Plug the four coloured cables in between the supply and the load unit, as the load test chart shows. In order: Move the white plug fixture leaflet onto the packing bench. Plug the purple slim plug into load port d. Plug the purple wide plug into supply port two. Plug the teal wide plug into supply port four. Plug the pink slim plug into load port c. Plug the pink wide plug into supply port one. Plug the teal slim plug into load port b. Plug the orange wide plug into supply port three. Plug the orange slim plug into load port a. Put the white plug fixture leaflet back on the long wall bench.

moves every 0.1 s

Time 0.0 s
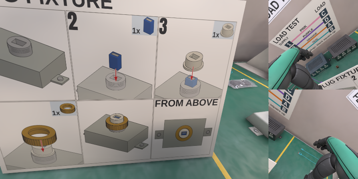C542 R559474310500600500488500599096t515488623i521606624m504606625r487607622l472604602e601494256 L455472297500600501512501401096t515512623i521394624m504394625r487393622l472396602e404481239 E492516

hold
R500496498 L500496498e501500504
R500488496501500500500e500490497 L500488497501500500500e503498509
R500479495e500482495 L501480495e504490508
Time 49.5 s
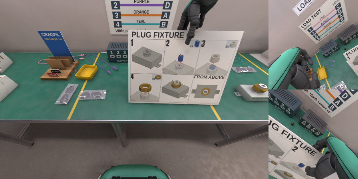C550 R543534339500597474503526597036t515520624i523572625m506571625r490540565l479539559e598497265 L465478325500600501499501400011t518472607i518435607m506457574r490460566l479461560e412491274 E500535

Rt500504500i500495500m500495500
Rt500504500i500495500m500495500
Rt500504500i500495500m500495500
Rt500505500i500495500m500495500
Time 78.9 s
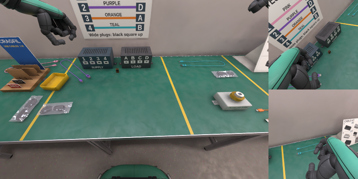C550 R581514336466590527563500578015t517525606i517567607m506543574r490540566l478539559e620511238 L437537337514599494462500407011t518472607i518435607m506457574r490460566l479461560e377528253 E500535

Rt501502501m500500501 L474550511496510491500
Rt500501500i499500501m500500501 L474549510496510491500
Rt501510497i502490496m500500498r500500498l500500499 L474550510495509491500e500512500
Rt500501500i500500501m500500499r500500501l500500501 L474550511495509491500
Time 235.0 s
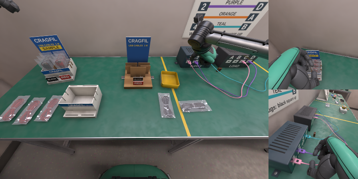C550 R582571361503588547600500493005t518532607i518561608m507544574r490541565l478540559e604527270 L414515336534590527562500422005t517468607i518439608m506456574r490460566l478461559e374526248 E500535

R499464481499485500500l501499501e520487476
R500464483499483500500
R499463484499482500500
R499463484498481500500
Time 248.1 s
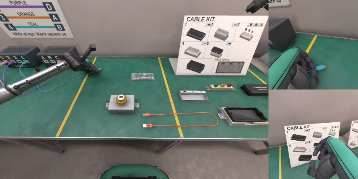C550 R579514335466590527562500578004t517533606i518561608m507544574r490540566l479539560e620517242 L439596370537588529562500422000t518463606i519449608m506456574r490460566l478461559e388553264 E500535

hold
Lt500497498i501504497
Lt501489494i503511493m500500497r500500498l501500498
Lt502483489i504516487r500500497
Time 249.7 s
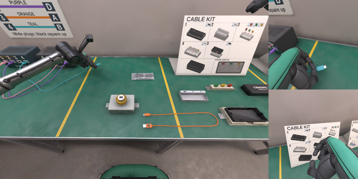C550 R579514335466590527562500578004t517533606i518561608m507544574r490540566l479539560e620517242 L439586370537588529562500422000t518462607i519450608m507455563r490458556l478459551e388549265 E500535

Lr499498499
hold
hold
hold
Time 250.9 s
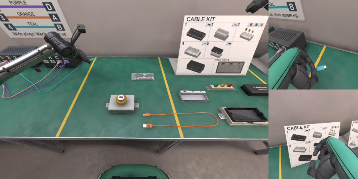C550 R579514335466590527562500578004t517533606i518561608m507544574r490540566l479539560e620517242 L430576369533588533571500430000t518462607i519450608m507455563r490457556l478458551e385546263 E500535

L459483492499486500500t501489493i503510492
L455492491500485501500t500490494i502509493e488491486
L452497490500484501500
L451498490500484500500
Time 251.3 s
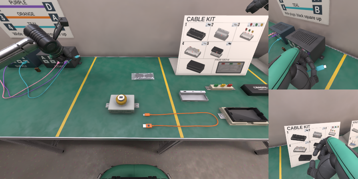C550 R579514335466590527562500578004t517533606i518561608m507544574r490540566l479539560e620517242 L412572365525588540585500447000t518462607i519450608m507455563r490457556l478458551e380542258 E500535

L451500490499484500500
L451500491499484500500
L451501491499484501500
L452503491500485501500
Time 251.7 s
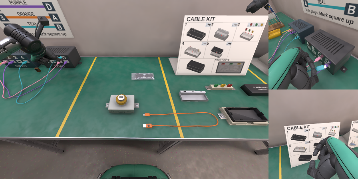C550 R579514335466590527562500578004t517533606i518561608m507544574r490540566l479539560e620517242 L393572362517589543594499465000t518462607i520450608m507455563r490457556l478458551e377541252 E500535

L456508492500485501500
L462515494500486500500e498499497
L471520498499488500500
L479520503500491500500
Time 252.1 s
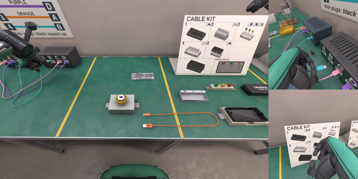C550 R579514335466590527563500578004t517533606i518561608m507544574r490540566l479539560e620517242 L374577360506589545599499487000t518462607i520450608m507455563r490457556l478458551e376541251 E500535

L488517508500494501500t500489494i502510493
L494512510500497501500t500490494
L499506510t500489494
L500502507t500490494
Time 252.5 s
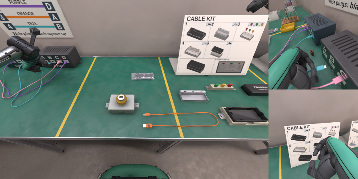C550 R579514335466590527563500578004t517533606i518561608m507544574r490540566l479539560e620517242 L370583363504589545600500492000t518462607i519450608m507455563r490457556l478458551e379543255 E500535

L500500504
hold
L500499500
hold
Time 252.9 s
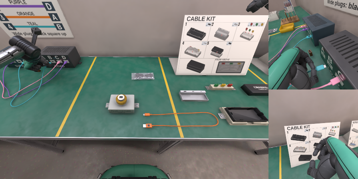C550 R579514335466590527562500578004t517533606i518561608m507544574r490540566l479539560e620517242 L370583365503589545600500492000t518462607i519450608m507455563r490457556l478458551e379543256 E500535

hold
hold
hold
hold
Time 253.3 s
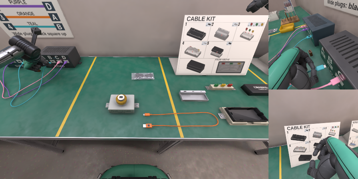C550 R579514335466590527562500578004t517533606i518561608m507544574r490540566l479539560e620517242 L370583364503589545600500492000t518462607i519450608m507455563r490457556l478458551e379543256 E500535

hold
hold
hold
hold
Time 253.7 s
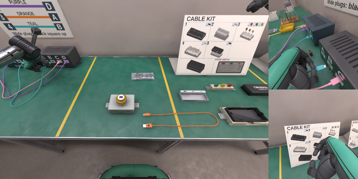C550 R579514335466590527562500578004t517533606i518561608m507544574r490540566l479539560e620517242 L370583364503589545600500492000t518462607i519450608m507455563r490457556l478458551e379543256 E500535

L500500500499501500500
L500501501497502500500
L499501502497502500500
L499501502497502500500
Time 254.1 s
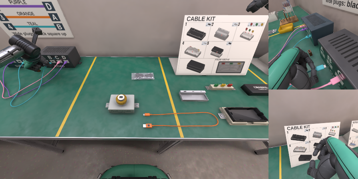C550 R579514335466590527563500578004t517533606i518561608m507544574r490540566l479539560e620517242 L370584365504590542600500490000t518462607i519450608m507455563r490457556l478458551e380543257 E500535

hold
hold
hold
L501499503
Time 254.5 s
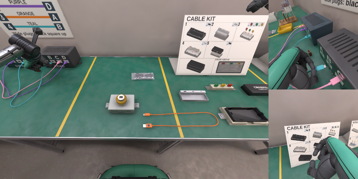C550 R579514335466590527562500578004t517533606i518561608m507544574r490540566l479539560e620517242 L370584365505591541599500489000t518462607i519450608m507455563r490457556l478458551e380543257 E500535

L501499506499500500500
L501499507
L500499506
L501499504500497501500
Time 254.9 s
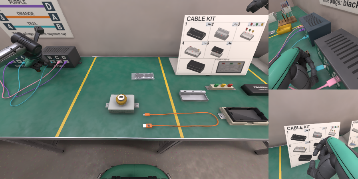C550 R579514335466590527563500578004t517533606i518561608m507544574r490540566l479539560e620517242 L370584368505592540599500489000t518462607i519450608m507455563r490457556l478458551e382544260 E500535

L503499503500493501500
L504500503501490500500t501489494
L504500504501489500500t501487493i503512491
L503499503500492500500t501489494i503510493
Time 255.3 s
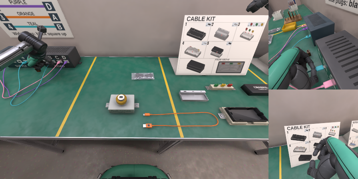C550 R579514335466590527563500578004t517533606i518561608m507544574r490540566l479539560e620517242 L371583369499591541600500502000t518462607i519450608m507455563r490457556l478458551e385544264 E500535

Lt501487493i503512491
Lt501485491i503514489
Lt502483490i504515488
L501501502500500499500t502481488i504517486
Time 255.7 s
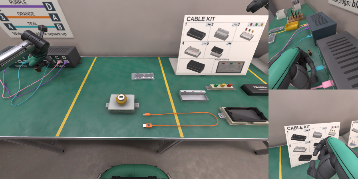C550 R579514335466590527562500578004t517533606i518561608m507544574r490540566l479539560e620517243 L371583369498591541600500505000t518461607i519450608m507455563r490457556l478458551e386545265 E500535

L501502503501499495500t502480487i504518485
L501502504502497492500
L502502505502497493500
L503501507502497497500
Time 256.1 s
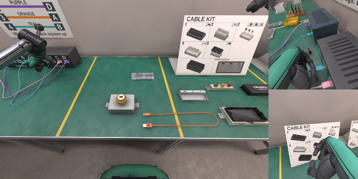C550 R579514335466590527562500578004t517533606i518561608m507544574r490540566l479539560e620517243 L372583369503591542599493508000t518461607i519450608m507455563r490457556l478458551e387545266 E500535

L503501508
L502501509501499500500
L501502508
hold
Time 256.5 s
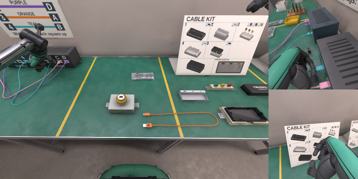C550 R579514335466590527563500578004t517533606i518561608m507544574r490540566l479539560e620517243 L372584370503590543599492511000t518461607i519450608m507455563r490457556l478458551e388545267 E500535

hold
L502501505t502483488i504516487r500500501l500500501
L502501504t501492494i502506494m500502503l500500503
L501500503t500502499i500494498m500500506r500502505l501502506
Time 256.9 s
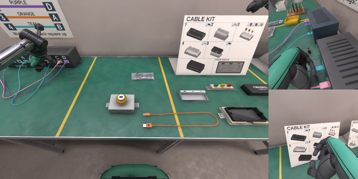C550 R579514335466590527562500578004t517533606i518561608m507544574r490540566l479539560e620517243 L372584370503590544599491510000t518461606i519449608m507456564r490457557l478458552e388545267 E500535

L501500502t500506501i499490500m500501507r500503509l501502507
L500499500t500508501i499490500l501502505
L499497498t500508502
L499493497t501507501i500498500m499500502r500500502l500500501
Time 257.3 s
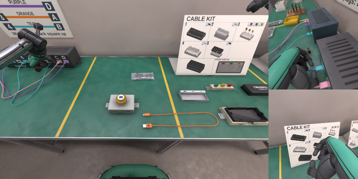C550 R579514335466590527562500578004t517533606i518561608m507544574r490540566l479539560e620517242 L372583370503590544599491510005t517468606i518438607m507457570r490460565l479461559e387545266 E500535

L499488495t500502501m499500504l500500501
L500481489t500499500e491491492
L502475484500501500500e488489487
L505469480500504500500t500498499e485488482
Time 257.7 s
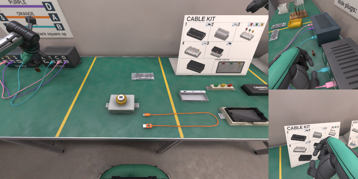C550 R579514335466590527562500578004t517533606i518561608m507544574r490540566l479539560e620517242 L372575365504590544599492509005t517468607i518439607m506457574r490460566l478461559e384542262 E500535

L510465479500508500500
L515463480499512501500t500499500
L521462482499516501500
L525462483500518501500
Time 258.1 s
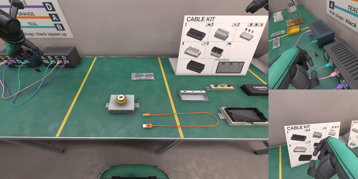C550 R579514335466590527562500578004t517533606i518561608m507544574r490540566l479539560e620517242 L379559356510590543599493490004t517467607i518439607m506457574r490460566l478461559e378537254 E500535

L527463484500518501500
L528464484500519501500
L528464485500519501500
L528464484500519501500
